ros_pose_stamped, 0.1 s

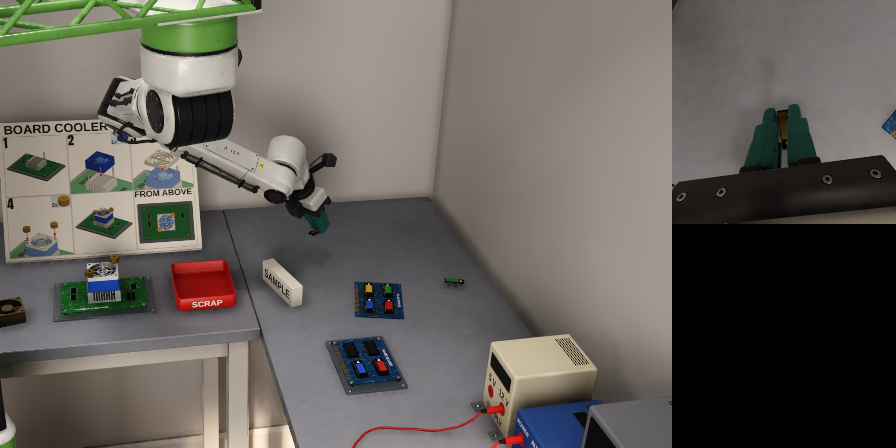R 807 303 85, 51 12 -85, 22 -98 0, 13. Base. Camera -331 -1225 1047, 55 71 -45, 80 -59 5
pose: {position: {x: 0.8070, y: 0.3030, z: 0.0853}, orientation: {x: -0.956, y: -0.106, z: -0.272, w: 0.033}}
gripper: {position: 0.0126}
base: {forward: 0.0000, left: 0.0000, turn_left: 0.000}

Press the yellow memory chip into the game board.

pose: {position: {x: 0.7920, y: 0.2748, z: 0.0849}, orientation: {x: -0.962, y: -0.023, z: -0.274, w: 0.009}}
gripper: {position: 0.0000}
base: {forward: 0.0001, left: -0.0002, turn_left: 0.000}
